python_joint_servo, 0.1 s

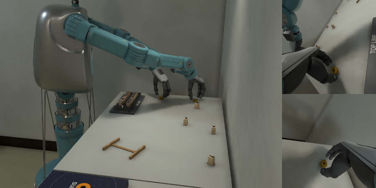R joints 75 35 -80 58 73 -39 3, 670 -263 32, 0 0 -100, 94 35 0, 41, tips 15 19 124, 24 74 125, 7 75 125. L joints 78 -10 -96 59 63 -41 17, 502 -182 32, 0 0 -100, -50 86 0, 41, tips 15 -19 125, 24 -75 125, 7 -75 125. Torso joints 267. Base. Camera 35 -1676 564, 22 92 -32, 97 -23 0
right.servo_j([1.305, 0.615, -1.389, 1.007, 1.281, -0.684, 0.058])
right.gripper.move(0.041)
right.move_thumb(0.015, 0.019, 0.124)
right.move_index(0.024, 0.074, 0.125)
right.move_middle(0.007, 0.075, 0.125)
left.servo_j([1.365, -0.166, -1.683, 1.023, 1.102, -0.716, 0.294])
left.gripper.move(0.041)
left.move_thumb(0.015, -0.019, 0.125)
left.move_index(0.024, -0.075, 0.125)
left.move_middle(0.007, -0.075, 0.125)
torso.move(0.267)
base.move(0.000, 0.000, 0.000)

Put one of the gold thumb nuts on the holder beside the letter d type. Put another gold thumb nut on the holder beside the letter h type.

right.servo_j([1.283, 0.595, -1.389, 0.969, 1.290, -0.657, 0.033])
right.gripper.move(0.031)
right.move_thumb(0.015, 0.024, 0.124)
right.move_index(0.024, 0.070, 0.125)
right.move_middle(0.007, 0.070, 0.125)
left.servo_j([1.305, -0.175, -1.638, 0.982, 1.059, -0.719, 0.248])
left.gripper.move(0.030)
left.move_thumb(0.015, -0.025, 0.125)
left.move_index(0.024, -0.070, 0.125)
left.move_middle(0.007, -0.070, 0.125)
